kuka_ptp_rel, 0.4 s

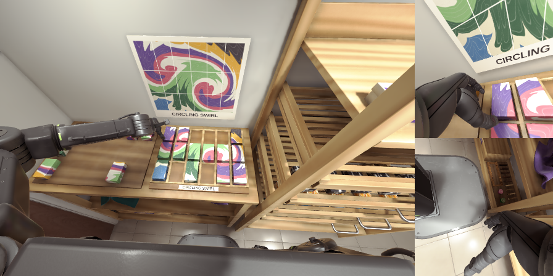R joints 11 21 -108 44 10 -22 63, 82 -216 513, -49 -34 -80, 66 46 -60, 81, tips 13 -10 103, 18 89 104, 3 90 105, -11 90 102, -24 88 86. L joints 73 54 -100 104 32 -57 105, 557 234 942, 11 -22 -97, -89 -46 1, 34, tips 12 -7 104, 12 -72 105, 5 -36 62, -8 -34 56, -18 -33 50. Torso joints 827. Base. Camera 126 4 1488, 60 3 -80, 5 -100 0

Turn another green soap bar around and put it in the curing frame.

R: PTP_REL {A1 0.01, A2 0.03, A3 0.01, A4 0.08, A5 -0.02, A6 -0.06, A7 0.01}
L: PTP_REL {A1 -0.23, A2 -1.93, A3 1.86, A4 -10.25, A5 3.90, A6 -12.65, A7 20.32}
L: GRIP(34.9)
